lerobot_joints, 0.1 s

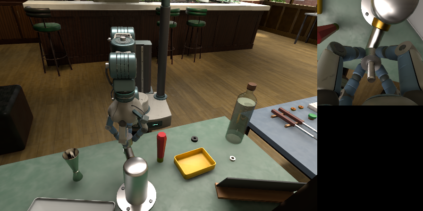R joints 20 -20 -12 108 2 84 101, 487 -60 1101, 0 0 -100, -23 -97 1, 33, tips 0 -25 156, 28 0 157, 0 27 157, -24 0 157. Torso joints 582. Base. Camera 987 -54 1556, -82 16 -55, 17 98 4
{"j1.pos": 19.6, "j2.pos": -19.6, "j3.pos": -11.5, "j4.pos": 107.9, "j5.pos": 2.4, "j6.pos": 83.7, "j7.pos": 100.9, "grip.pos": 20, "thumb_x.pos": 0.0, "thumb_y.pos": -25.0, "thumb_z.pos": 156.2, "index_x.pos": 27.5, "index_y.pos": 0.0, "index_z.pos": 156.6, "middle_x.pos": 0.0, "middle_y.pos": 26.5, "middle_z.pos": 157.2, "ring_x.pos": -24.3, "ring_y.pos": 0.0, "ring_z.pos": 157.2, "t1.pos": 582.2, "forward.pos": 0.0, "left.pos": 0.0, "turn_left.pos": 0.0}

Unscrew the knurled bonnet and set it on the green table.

{"j1.pos": 23.4, "j2.pos": -25.5, "j3.pos": -10.3, "j4.pos": 106.6, "j5.pos": 2.5, "j6.pos": 83.7, "j7.pos": 73.9, "grip.pos": 11, "thumb_x.pos": 0.0, "thumb_y.pos": -14.0, "thumb_z.pos": 151.4, "index_x.pos": 7.3, "index_y.pos": 0.0, "index_z.pos": 147.3, "middle_x.pos": 0.0, "middle_y.pos": 4.3, "middle_z.pos": 146.3, "ring_x.pos": -2.7, "ring_y.pos": 0.0, "ring_z.pos": 145.9, "t1.pos": 582.4, "forward.pos": 0.0, "left.pos": 0.0, "turn_left.pos": 0.0}
